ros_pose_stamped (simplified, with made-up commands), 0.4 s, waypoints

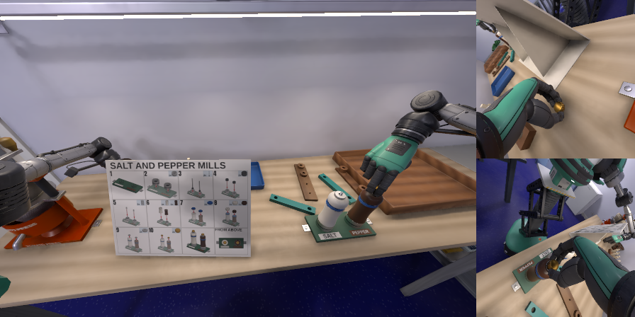R 494 -281 176, -1 -2 -100, -73 69 -1, 15, tips 15 33 124, 23 63 125, 7 62 124, -10 40 61, -21 40 55. L 430 511 15, 0 0 -100, 22 98 0, 16, tips 15 -30 125, 24 -62 125, 6 -60 125, -10 -43 56, -22 -42 51. Base. Camera 122 20 508, 77 19 -60, 22 -98 -2
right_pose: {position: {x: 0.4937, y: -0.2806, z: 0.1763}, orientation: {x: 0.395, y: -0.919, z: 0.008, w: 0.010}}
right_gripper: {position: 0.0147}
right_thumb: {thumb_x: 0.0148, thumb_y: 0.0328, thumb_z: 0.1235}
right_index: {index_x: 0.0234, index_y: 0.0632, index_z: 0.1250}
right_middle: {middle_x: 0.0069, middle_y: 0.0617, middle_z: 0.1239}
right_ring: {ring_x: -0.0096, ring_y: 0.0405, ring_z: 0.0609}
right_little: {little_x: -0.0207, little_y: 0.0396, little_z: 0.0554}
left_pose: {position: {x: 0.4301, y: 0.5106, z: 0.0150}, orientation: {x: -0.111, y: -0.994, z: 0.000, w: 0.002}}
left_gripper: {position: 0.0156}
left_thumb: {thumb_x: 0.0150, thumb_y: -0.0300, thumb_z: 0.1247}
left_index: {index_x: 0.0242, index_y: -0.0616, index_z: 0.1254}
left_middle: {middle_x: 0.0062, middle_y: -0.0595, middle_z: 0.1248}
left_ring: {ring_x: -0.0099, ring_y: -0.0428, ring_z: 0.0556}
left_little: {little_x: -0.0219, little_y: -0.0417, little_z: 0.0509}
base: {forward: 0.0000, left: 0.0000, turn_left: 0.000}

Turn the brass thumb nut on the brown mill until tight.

right_pose: {position: {x: 0.4942, y: -0.2812, z: 0.1760}, orientation: {x: 0.186, y: -0.983, z: 0.007, w: 0.004}}
right_gripper: {position: 0.0001}
right_thumb: {thumb_x: 0.0186, thumb_y: 0.0576, thumb_z: 0.1136}
right_index: {index_x: 0.0210, index_y: 0.0489, index_z: 0.1200}
right_middle: {middle_x: 0.0060, middle_y: 0.0517, middle_z: 0.1199}
right_ring: {ring_x: -0.0100, ring_y: 0.0414, ring_z: 0.0570}
right_little: {little_x: -0.0211, little_y: 0.0408, little_z: 0.0527}
left_pose: {position: {x: 0.4300, y: 0.5107, z: 0.0145}, orientation: {x: -0.111, y: -0.994, z: 0.000, w: 0.002}}
left_gripper: {position: 0.0007}
left_thumb: {thumb_x: 0.0170, thumb_y: -0.0410, thumb_z: 0.1217}
left_index: {index_x: 0.0225, index_y: -0.0545, index_z: 0.1233}
left_middle: {middle_x: 0.0059, middle_y: -0.0562, middle_z: 0.1235}
left_ring: {ring_x: -0.0101, ring_y: -0.0426, ring_z: 0.0557}
left_little: {little_x: -0.0215, little_y: -0.0417, little_z: 0.0509}
